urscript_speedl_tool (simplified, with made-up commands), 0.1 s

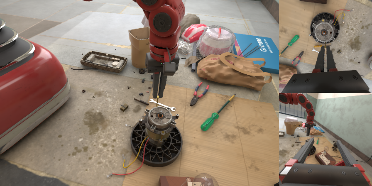R -110 184 0, 76 7 65, 65 -21 -73, 80. L 66 368 371, 1 100 -2, -99 1 -15, 6. Camera 572, 2 70 71, 100 -2 0

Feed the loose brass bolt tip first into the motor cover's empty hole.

right: speedl(in_tool([0.000, 0.000, 0.000, 0.00, 0.00, 0.00]), a=5)
right: rq_move(0)
left: speedl(in_tool([-0.002, -0.002, 0.010, 0.00, 0.00, 0.00]), a=5)
left: rq_move(255)
